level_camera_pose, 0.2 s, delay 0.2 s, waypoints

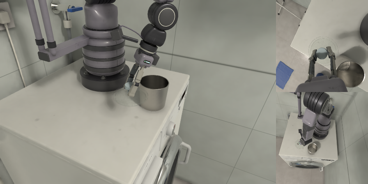R -13 272 450, -36 92 -12, -30 1 95, 29. Camera 1248, 2 54 84, 100 -3 0
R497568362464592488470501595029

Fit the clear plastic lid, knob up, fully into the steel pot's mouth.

R512561381471592474435501576014
